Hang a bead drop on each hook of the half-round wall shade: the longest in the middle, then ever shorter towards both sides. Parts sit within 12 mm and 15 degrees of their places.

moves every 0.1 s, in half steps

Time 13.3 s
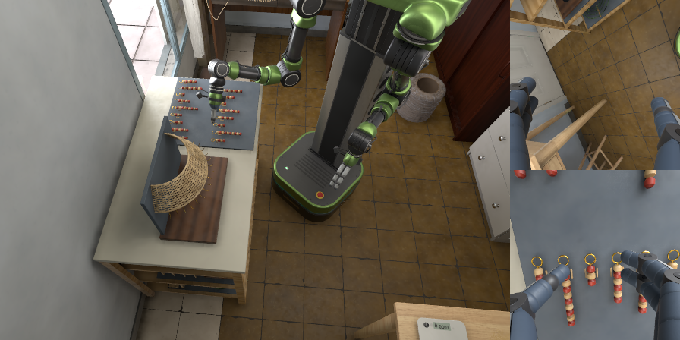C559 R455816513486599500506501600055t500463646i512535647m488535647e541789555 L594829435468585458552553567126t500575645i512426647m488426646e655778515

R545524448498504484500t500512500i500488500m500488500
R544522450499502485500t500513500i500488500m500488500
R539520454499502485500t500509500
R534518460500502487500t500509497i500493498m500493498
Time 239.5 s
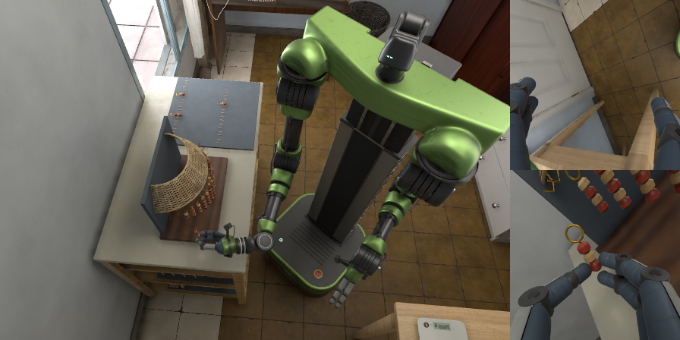C559 R449810362410525535542561567006t500488645i512513647m488509645e534790437 L580829318468585458551553568126t500575645i512426647m488426646e640778399

R467478503511544502500
R467476503513544502500
R469476503513544500500
R471474502513542500500
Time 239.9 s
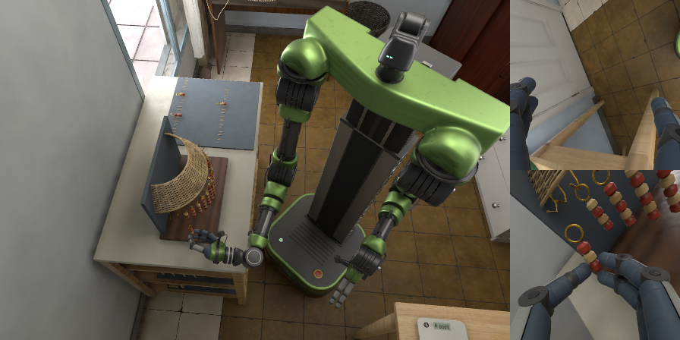C559 R443806363423520560559556558006t500488645i512513647m488509645e527787421 L580829318468585458551553568126t500575645i512426647m488426646e640778399

R472474504512542498500
R474472503514544497500
R474472503513544495500
R476474504513542495500
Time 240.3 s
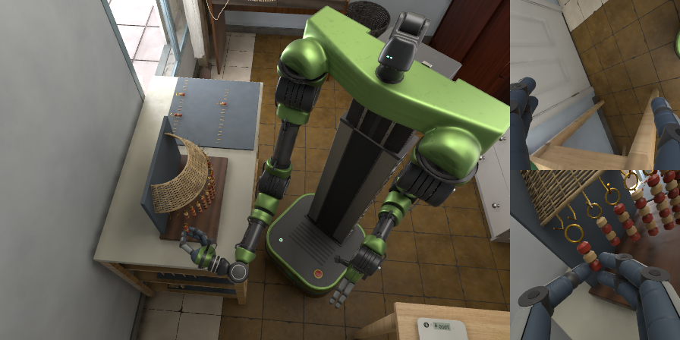C559 R438801364442515580574550544006t500488645i512513647m488509645e519781405 L580829318468585458551553568126t500575645i512426647m488426646e640778399

R481476505513540495500
R483478506511536496500
R488480507509530495500
R493486505505518496500
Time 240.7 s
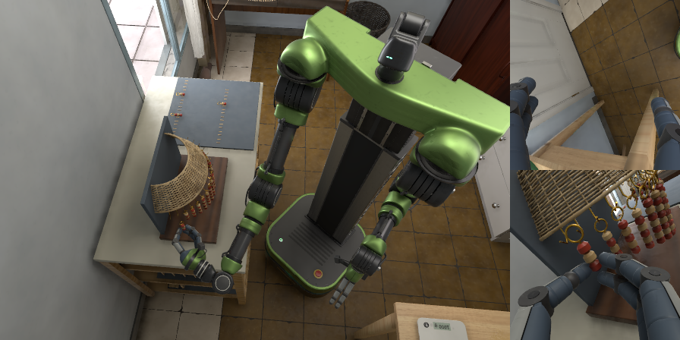C559 R436797365461510592584545530006t500488645i512513647m488509645e510773393 L580829318468585458551553568126t500575645i512426647m488426646e640778399

hold
R501498502
hold
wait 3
R499500504
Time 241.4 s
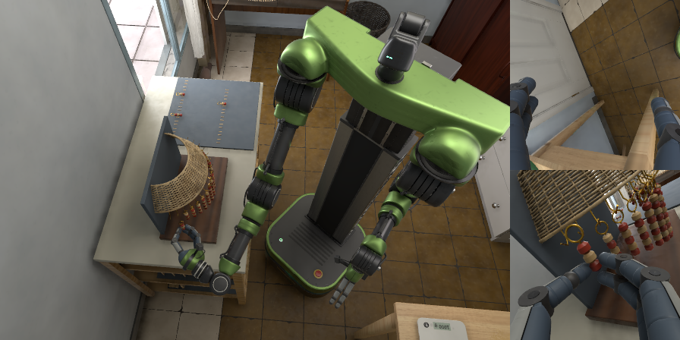C559 R435797365463510592584545529006t500488645i512513647m488509645e509771391 L580829318468585458551553568126t500575645i512426647m488426646e640778399

hold
hold
R501498504
hold
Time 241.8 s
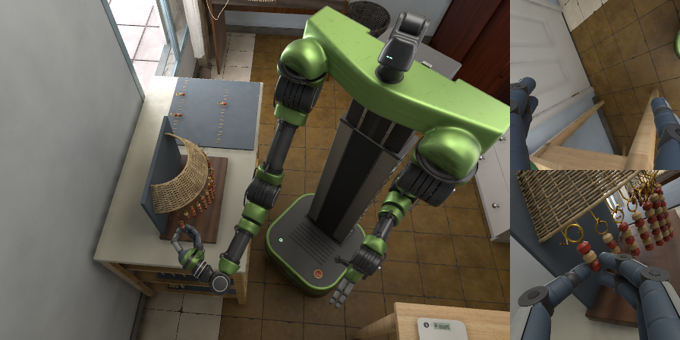C559 R435797365463510592584545529006t500488645i512513647m488509645e509771391 L580829318468585458551553568126t500575645i512426647m488426646e640778399

hold
R496500508
R492502513
R489504523
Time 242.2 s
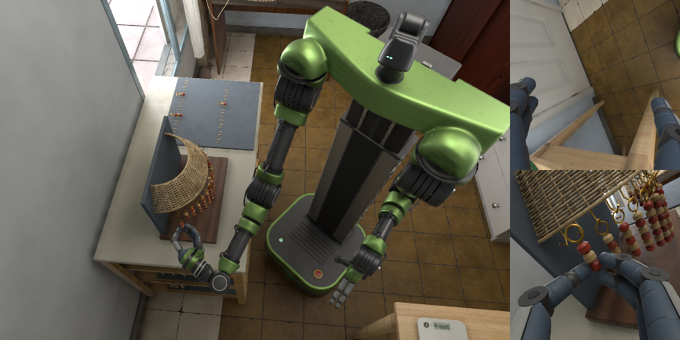C559 R435797366463510592584545529006t500488645i512513647m488509645e509772392 L580829318468585458551553568126t500575645i512426647m488426646e640778399

R489504527
R489506529
R491508529
R494512524
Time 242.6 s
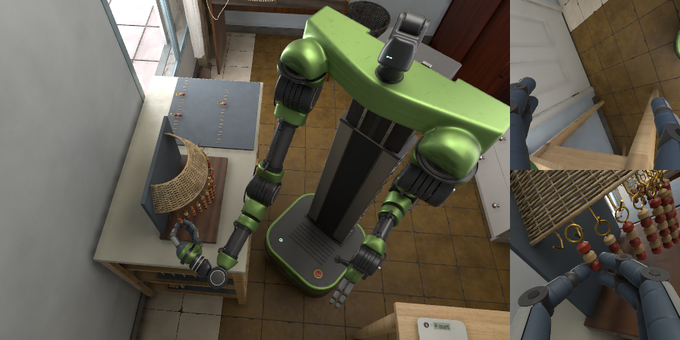C559 R433799371463510592585545529006t500488645i512513647m488509645e509774396 L580829318468585458551553568126t500575645i512426647m488426646e640778399

R494512519
R495514515
R496512512
R498508507
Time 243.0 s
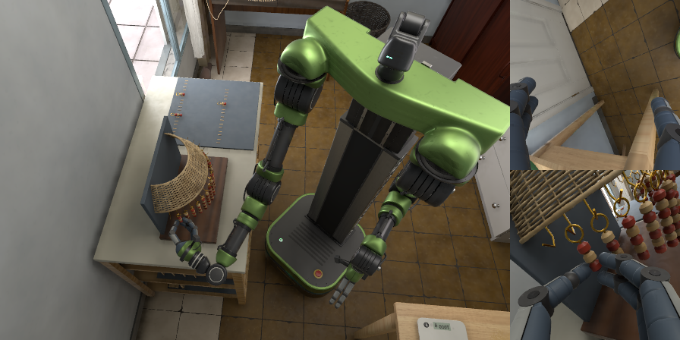C559 R431801374463510592585545529006t500488645i512513647m488509645e509775397 L580829318468585458551553568126t500575645i512426647m488426646e640778399

hold
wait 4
R503498501
Rt500503499i500498500
hold
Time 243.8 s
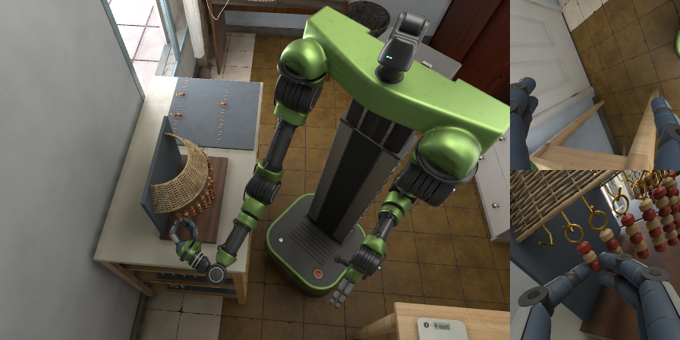C559 R431802374463510592584545529006t500488645i512513647m488509645e509775398 L580829318468585458551553568126t500575645i512426647m488426646e640778399

hold
Ri500496498
R501498502
hold
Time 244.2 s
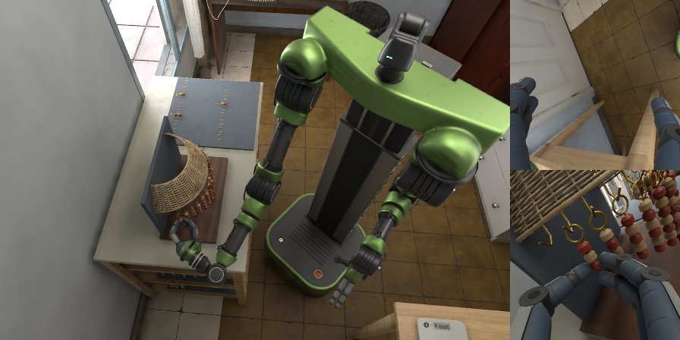C559 R431802374463510592584545529006t500488645i512513647m488509645e509775398 L580829318468585458551553568126t500575645i512426647m488426646e640778399

hold
R502498499t500501499i500498499
R503498497t500501500i500499500
R508498487t500499500i500501500m500502500
